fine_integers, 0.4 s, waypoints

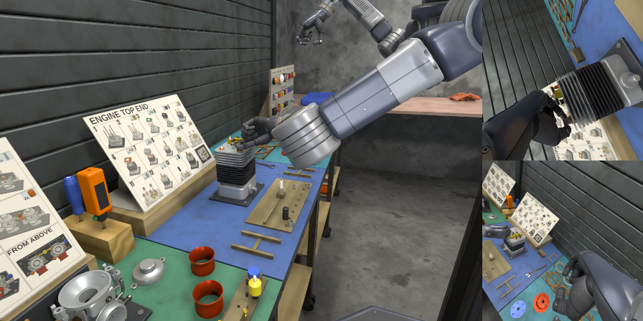R 458 -443 466, -6 17 -98, 94 34 0, 12, tips 17 28 106, 18 66 108, 7 44 74, -10 41 66, -21 39 59. L 571 6 185, 73 57 -37, -61 79 0, 3, tips 15 -34 124, 16 -61 126, 6 -43 74, -10 -40 66, -21 -39 59. Base. Camera 231 735 457, 39 -84 -37, -91 -41 -4
45816,-44253,46592,-17237,-24466,-1528,1242,1704,2750,10644,1786,6616,10831,654,4368,7418,-953,4066,6572,-2143,3897,5933,57141,566,18483,-6362,18716,4366,272,1523,-3448,12445,1596,-6101,12605,617,-4339,7371,-1001,-4016,6572,-2115,-3909,5935,0,0,0

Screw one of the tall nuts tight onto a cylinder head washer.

45863,-44293,46557,-17330,-24444,-1419,1335,1761,2692,10681,1713,6700,10820,656,4369,7429,-954,4067,6586,-2125,3898,5936,57043,557,18381,-6336,18835,4331,6,1885,-6621,10881,2226,-2657,10752,616,-4342,7074,-1001,-4016,6272,-2115,-3909,5635,21,-22,1
